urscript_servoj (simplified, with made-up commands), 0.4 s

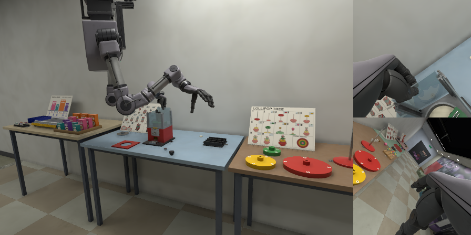R joints 5 12 122 146 92 -150, 480 -353 354, 5 -39 -92, 70 -64 30, 96, tips 15 -12 123, 26 105 124, 5 106 125, -16 106 122, -40 102 103. L joints -11 -6 113 -39 -73 49, 396 341 264, 7 10 -99, -64 -76 -12, 0, tips 15 -40 124, 21 -52 126, 5 -53 125, -12 -43 56, -28 -40 51. Torso joints 694. Base. Camera 109 -1374 524, 22 96 -20, 97 -23 -4
right: servoj([0.0886, 0.2097, 2.1302, 2.5503, 1.6080, -2.6193])
right: rq_move(0)
right: set_thumb([0.015, -0.012, 0.123])
right: set_index([0.026, 0.105, 0.124])
right: set_middle([0.005, 0.106, 0.125])
right: set_ring([-0.016, 0.106, 0.122])
right: set_little([-0.040, 0.102, 0.103])
left: servoj([-0.1887, -0.0960, 1.9776, -0.6755, -1.2717, 0.8582])
left: rq_move(255)
left: set_thumb([0.015, -0.040, 0.124])
left: set_index([0.021, -0.052, 0.126])
left: set_middle([0.005, -0.053, 0.125])
left: set_ring([-0.012, -0.043, 0.056])
left: set_little([-0.028, -0.040, 0.051])
set_torso([0.694])
set_base([0.000, 0.000, 0.0000])

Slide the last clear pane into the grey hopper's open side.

left: servoj([-0.2046, -0.0894, 1.9009, -0.6932, -1.2056, 0.9283])
left: set_thumb([0.019, -0.058, 0.117])
left: set_index([0.020, -0.039, 0.120])
left: set_middle([0.005, -0.045, 0.121])
left: set_little([-0.027, -0.040, 0.051])
set_base([0.000, 0.000, 0.0002])
